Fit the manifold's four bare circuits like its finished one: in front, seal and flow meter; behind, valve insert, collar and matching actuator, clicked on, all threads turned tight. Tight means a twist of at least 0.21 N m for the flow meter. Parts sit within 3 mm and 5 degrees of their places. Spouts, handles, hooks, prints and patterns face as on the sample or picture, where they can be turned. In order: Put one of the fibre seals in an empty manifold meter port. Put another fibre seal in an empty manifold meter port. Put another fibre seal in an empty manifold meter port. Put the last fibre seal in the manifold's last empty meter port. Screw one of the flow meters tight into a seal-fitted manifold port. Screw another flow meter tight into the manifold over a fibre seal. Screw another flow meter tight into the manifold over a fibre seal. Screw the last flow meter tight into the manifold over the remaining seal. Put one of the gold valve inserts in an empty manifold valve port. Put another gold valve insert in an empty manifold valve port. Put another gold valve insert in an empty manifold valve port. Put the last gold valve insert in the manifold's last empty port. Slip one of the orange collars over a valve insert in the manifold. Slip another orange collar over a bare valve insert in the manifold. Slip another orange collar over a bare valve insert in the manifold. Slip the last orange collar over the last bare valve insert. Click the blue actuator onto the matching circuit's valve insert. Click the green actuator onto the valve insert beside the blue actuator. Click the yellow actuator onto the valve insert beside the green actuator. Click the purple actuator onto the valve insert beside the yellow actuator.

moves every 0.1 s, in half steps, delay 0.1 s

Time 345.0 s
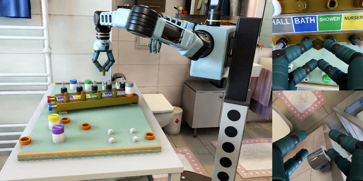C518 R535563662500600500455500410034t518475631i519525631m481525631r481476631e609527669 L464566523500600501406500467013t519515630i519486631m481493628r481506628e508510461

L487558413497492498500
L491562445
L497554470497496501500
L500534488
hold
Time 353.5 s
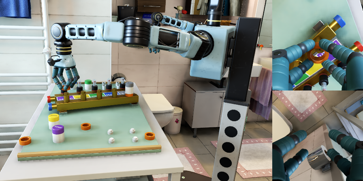C518 R535563663500600500455500410034t518475631i519525631m481525631r481476631e609528669 L431578491500600500407500537005t520509629i519488630m481485630r481515630e503520464

hold
hold
hold
L503508499
L503518499
L503526499
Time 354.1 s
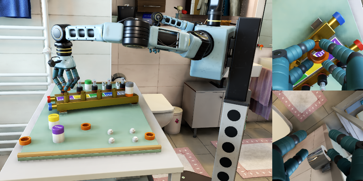C518 R535563662500600500455500411034t518475631i519525631m481525631r481476631e609528669 L430579492500600500407500537005t520509629i519488630m481486630r481515630e503521465

L503530499
L503532499
L504532498
L503532499
L503532499
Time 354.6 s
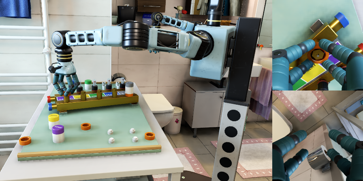C518 R535563662500600500455500410034t518475631i519525631m481525631r481476631e609528669 L430586492500600500407500537004t520509629i519488630m481486630r481515630e502523465

L503530499
L503526499
hold
hold
hold
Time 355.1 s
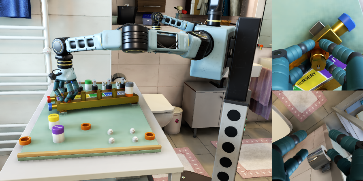C518 R535563662500600500455500410034t518475631i519525631m481525631r481476631e609528669 L431592491500600500407500537004t520509629i519488630m481486630r481515630e502525465

L502502501
Lt499500500i500507497m500508497r500490496
Lt499507502i500497500m500499500r500499499
L502498501t499511502i500491501m500494501r500506500
L502486501t499512502i500490501m500493501r500507500
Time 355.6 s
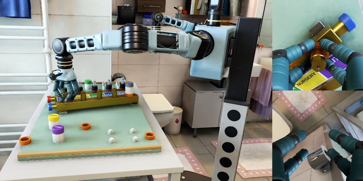C518 R535563662500600500455500410034t518475631i519525631m481525631r481476631e609528669 L431592491500600500407500537006t520511629i519488630m481485630r481515630e502525465

L503470499t499509501i500491501m500493501r500507501
L503442499t499504501i500495501m500496501r500504501
L504420498t499500500i500499500m500499500r500501500
L503410499
L503414499t500499500i500501500r500499500
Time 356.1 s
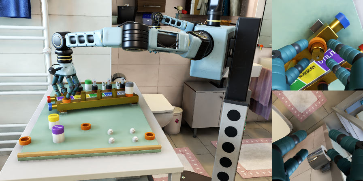C518 R535563662500600500455500411034t518475631i519525631m481525631r481476631e609528669 L430584492500600500407500537029t519523631i519477631m481478631r481522631e502523464

L502430501
L503448499
L503470499
hold
hold
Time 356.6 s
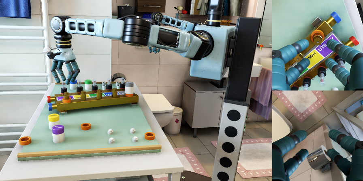C518 R535563662500600500455500411034t518475631i519525631m481525631r481476631e609528669 L430571491500600500407500537027t519522631i519478631m481479631r481521631e503519465

hold
hold
B499502499
B494509496
B488519492
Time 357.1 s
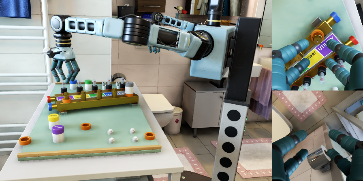C518 R535564662500600500455500411034t518475631i519525631m481525631r481476631e610528668 L430570492500600500407500537027t519522631i519478631m481479631r481521631e503518465

B483528488
L504500489 B478536485
B473544482
B470550479
B468553477
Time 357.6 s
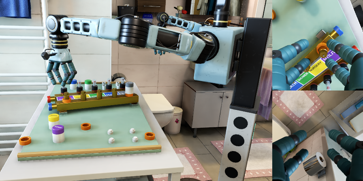C518 R544563644500600500450500413034t518475631i519525631m481525631r481476631e617527649 L430570479500600500409500542027t519522631i519478631m481479631r481521631e501518450

B467555476
B466556476
B467555477
B469551478
B473546480
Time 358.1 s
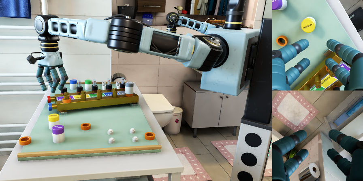C518 R555563613500600500443500418034t518475631i519525631m481525631r481476631e628528612 L427570459500600500413500550027t519522631i519478631m481479631r481521631e495518425

B476540483
B480532487
B486523490
B492514494
hold
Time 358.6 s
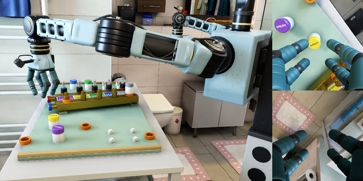C518 R560563594500600500438500421034t518475631i519525631m481525631r481476631e634528587 L424571448500600500416500555027t519522631i519478631m481479631r481521631e489518409

hold
hold
hold
hold
hold
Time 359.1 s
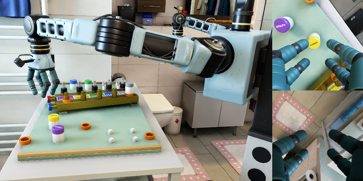C518 R560564595500600500438500421034t518475631i519525631m481525631r481476631e634528586 L424570449500600500416500555027t519522631i519478631m481479631r481521631e489518408

hold
hold
L517504503t500501500i500499500m500499500r500501500
L536512505
L565524508
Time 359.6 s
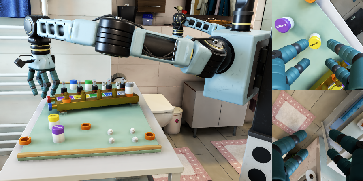C518 R560563595500600500438500421034t518475631i519525631m481525631r481476631e634528586 L425571449500600500416500555028t519522631i519478631m481478631r481522631e489518407

L591536512
L612548516500498500500
L623556520
L620558521
L608558518
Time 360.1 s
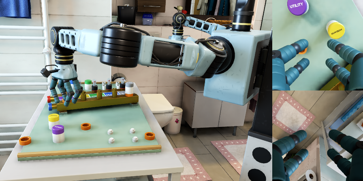C518 R560563595500600500438500421034t518475631i519525631m481525631r481476631e634528586 L444580452499600500416499554029t519523631i519477631m481478631r481522631e494522394

L582552514
L558544509
L533528503
L516514500
hold
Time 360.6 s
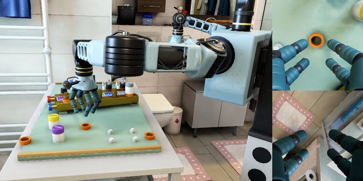C518 R560563595500600500438500421034t518475631i519525631m481525631r481476631e634528586 L458589454499600500416500554029t519523631i519477631m481478631r481522631e496526388

hold
hold
L501512498
L502524497
L502542497
L504552498
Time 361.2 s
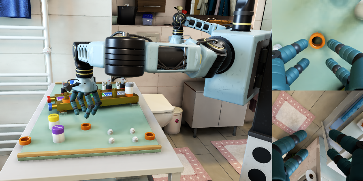C518 R560563595500600500438500421034t518475631i519525631m481525631r481476631e634528586 L458591454500600500416500554029t519523631i519477631m481478631r481522631e496527388

L503550499
L503542499
L503532499
L501526498
L501516498
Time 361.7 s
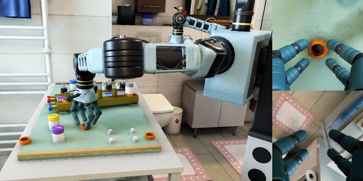C518 R560563595500600500438500421034t518475631i519525631m481525631r481476631e634528586 L458601454500600500416500554029t519523631i519477631m481478631r481522631e496529389

Le498496503
hold
hold
hold
hold
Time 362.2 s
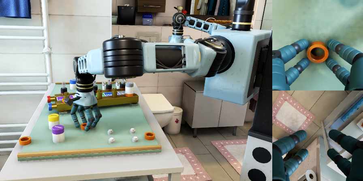C518 R560563595500600500438500421034t518475631i519525631m481525631r481476631e634527586 L458603454500600500416500554029t519523631i519477631m481478631r481522631e495528389

Lt500495500i500505500m500509500r500495500
hold
Lt500494500i500505500m500504500r500495500
Lt500494500i500505500m500504500r500495500
Lt500495500i500505500r500495500
Lt500499500i500501500m500501500r500499500
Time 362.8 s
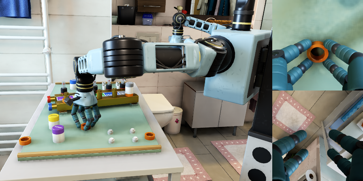C518 R560563595500600500438500421034t518475631i519525631m481525631r481476631e634527586 L458603454500600500416500554017t519516632i519483631m481484631r481516631e495528389

Lt500496498i500507498m500507498r500494498
L502498501t500492496i500513495m500513495r500488495
L503486507t500489495i500516493m500517493r500485493
L502470515501498498500t500494498i500510496m500511496r500490496
L507452539
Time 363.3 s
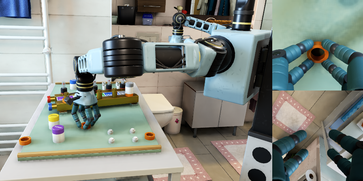C518 R560563595500600500438500421034t518475631i519525631m481525631r481476631e634527586 L458602454500600500416500554011t519513630i519486630m481486631r481514630e495528390

L508440565i500508497m500510496
L512432593e471464569
L512430609500498500500t499494497i500509496m500512495r500489495e468456588
L514432618t499493497i500511496m500513494r500487495e471456599
L516436621t499492497i500513495m500515493r500485494e475460608
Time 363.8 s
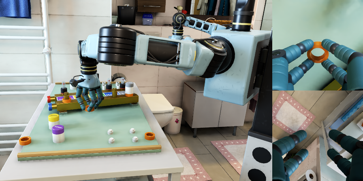C518 R560563595500600500438500421034t518475631i519525631m481525631r481476631e634528586 L460589471501600500415500553011t519513630i519486630m481486631r481514630e491523399

L517440624502498501500e482464613
L516446626502498501500
L514456618m500514494r500486494
L513468603502498501500
L510490576
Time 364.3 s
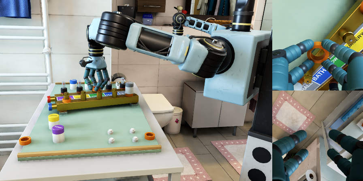C518 R560563595500600500438500421034t518475631i519525631m481525631r481476631e634528586 L462578496500600500414500552011t519513630i519486630m481487630r481514630e487515422

L507506551
L503510525
hold
hold
hold
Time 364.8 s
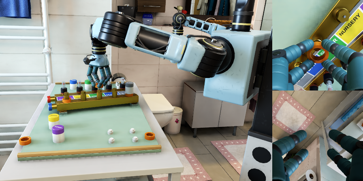C518 R560563595500600500438500421034t518475631i519525631m481525631r481476631e634528586 L463579505500600500414500551011t519513630i519486630m481487630r481514630e488515433

L502510497
L503520495
L503528495
L502530497
L502532497
L501534498
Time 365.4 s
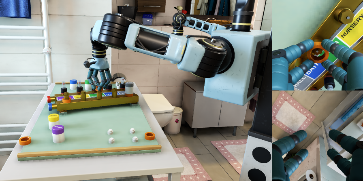C518 R560563595500600500438500421034t518475631i519525631m481525631r481476631e634528586 L464583505500600500414500551011t519513630i519487630m481487630r481514630e487517433

L501534498
L501532498
L501530498
L501526498
L501518498
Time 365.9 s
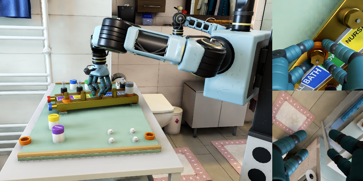C518 R560563595500600500438500421034t518475631i519525631m481525631r481476631e634528586 L464590505500600500414500551011t519513630i519487630m481487630r481514630e487520433

hold
hold
Li501513494m501515493r501486494
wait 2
Lt500496498i500506497m500507497r500493497
Lt500499500i500500501m500499500r500499500
Lt500502500i500498500m500498500r500502500
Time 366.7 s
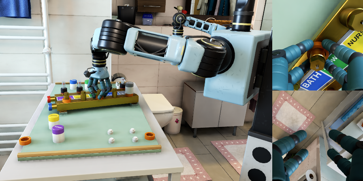C518 R560563595500600500438500421034t518475631i519525631m481525631r481476631e634528586 L463592505500600500414500551012t519514630i519485630m481486630r481515630e487521433

Lt500504500i500496500m500496500r500504500
L502488497t500505500i500496500m500496500r500505500
L502470497i500497500
L501450498i500498500m500497500r500502500
L499438495t500502500i500498500r500501500
L489438479m500498500r500501500
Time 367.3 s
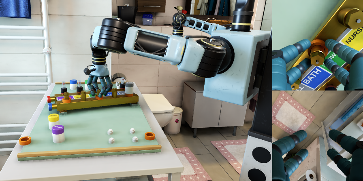C518 R560563595500600500438500421034t518475631i519525631m481525631r481476631e634528586 L464588505500600500414500551022t519519630i519481631m481481630r481520630e487519433

L476448458i500498500
L460460430t499501501e501484452
L446474407m500499501r500501501
L438482393
L435490387
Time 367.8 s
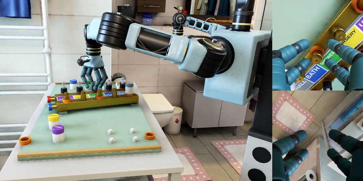C518 R560563595500600500438500421034t518475631i519525631m481525631r481476631e634528586 L458578496500600501414500551026t519521631i519479631m481479631r481521631e487516425

L433496383
L433502383
L433504383
L432506385
L432510385497502501500
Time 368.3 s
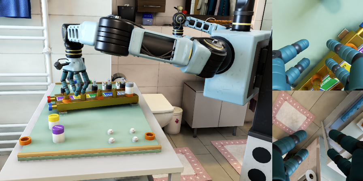C518 R560563595500600500438500421034t518475631i519525631m481525631r481476631e634528586 L443577472500600501414500551026t518521631i519479631m481479631r481521631e488519409

L433512386
L433516386e506510478
L433518386
L433522386
L436526389
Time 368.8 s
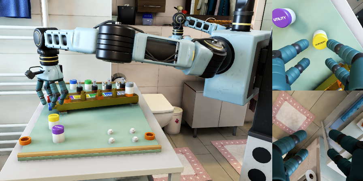C518 R560563595500600500438500421034t518475631i519525631m481525631r481476631e634528586 L428580448501600500415500552026t518521631i519479631m481479631r481521631e490522402

L441530400
L451534415
L464534436
L476532458
L489522479
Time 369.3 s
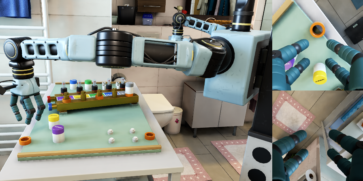C518 R560563595500600500438500421034t518475631i519525631m481525631r481476631e634528586 L416587428501600500415500552026t518521631i519479631m481479631r481521631e489526404

hold
hold
hold
hold
hold
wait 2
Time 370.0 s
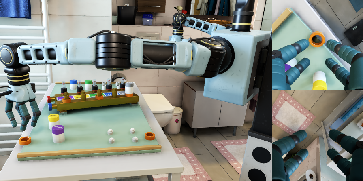C518 R560563595500600500438500421034t518475631i519525631m481525631r481476631e634528586 L415590426500600500415500552026t518521631i519479631m481479631r481521631e488527405

L504498500
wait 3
L502510497t500501500i500499501m500499500r500501500
L501522494501502498500
L501540494
L502550497
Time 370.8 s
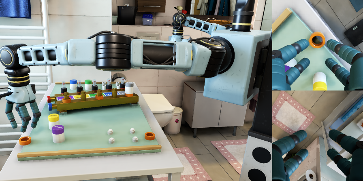C518 R560563595500600500438500421034t518475631i519525631m481525631r481476631e634528586 L415592425500600500415500552028t518522631i519478631m481478631r481522631e488528405

L504550498
L503542499
L503532499
L503524499
hold
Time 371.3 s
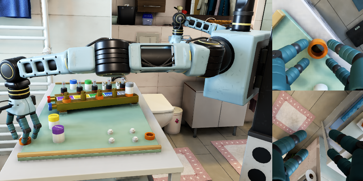C518 R560563595500600500438500421034t518475631i519525631m481525631r481476631e634528586 L414601425501600500415501553029t518522631i519477632m481478631r481522631e488532407

hold
hold
hold
Lt500494500i500506500m500506500r500494500
L504498500
Lt500494500i500506500m500506500r500494500
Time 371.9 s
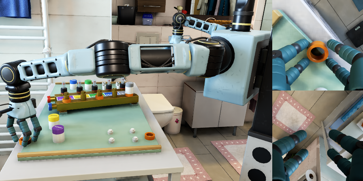C518 R560563595500600500438500421034t518475631i519525631m481525631r481476631e634528586 L414603425501600500415500553027t518521631i519478632m481479631r481522631e488533407

Lt500495500i500506500m500506500r500494500
Lt500496498i500507497m500507497r500493497
Lt500492497i500512495m500512495r500488495
Lt500490495i500516492m500516492r500485493
L504496500i500514494m500515494
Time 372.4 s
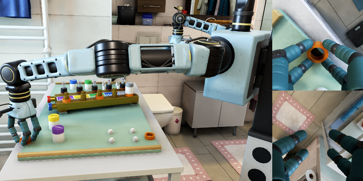C518 R560563595500600500438500421034t518475631i519525631m481525631r481476631e634528586 L415603425501600500415500553013t519515631i519485631m481485631r481514631e488533407

L505486503m500513494
L507470509m500513495
L514452527
L524440549
L536434573e508460491
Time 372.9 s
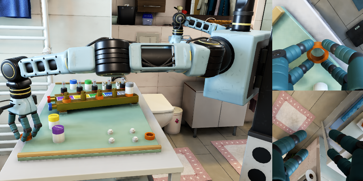C518 R560563594500600500438500421034t518475631i519525631m481525631r481476631e634528586 L415599426501600500415500553011t519514630i519486630m481487630r481513630e488531406

L545434592e507462497
L550440604500498500500
L551446610
L552452612
L553456613
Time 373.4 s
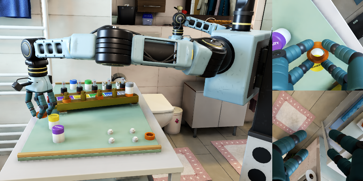C518 R560563595500600500438500421034t518475631i519525631m481525631r481476631e634527586 L424587445500600500415500552011t519514630i519486630m481487630r481513630e489524405

L554460616
L554464616
L555466619502498501500
L554470616e495476567
L556476617
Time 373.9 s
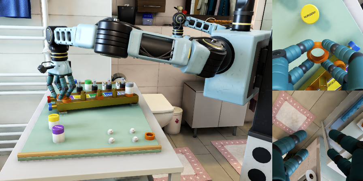C518 R560563595500600500438500421034t518475631i519525631m481525631r481476631e634527586 L434579470500600500414500552011t519514630i519486630m481487630r481513630e487520414

L554482616
L550490607
L543500591
L533512566
L520520540
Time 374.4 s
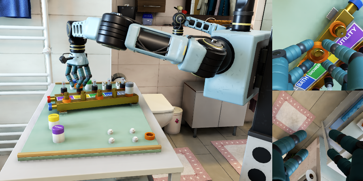C518 R560563595500600500438500421034t518475631i519525631m481525631r481476631e634528586 L445576493500600500414500551011t519514630i519486630m481487630r481513630e487516429

L511518521
hold
hold
hold
hold
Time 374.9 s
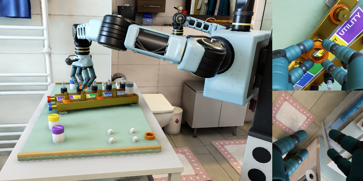C518 R560563595500600500438500421034t518475631i519525631m481525631r481476631e634528586 L447579499500600500414500551011t519514630i519486630m481487630r481513630e487518433

hold
L500500496
hold
L500500496
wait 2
L500508496t499492497i501514494m501513494r501487494
L500518496i501514494m501513494r501487494
L500528496i501514494m501513494r501487494
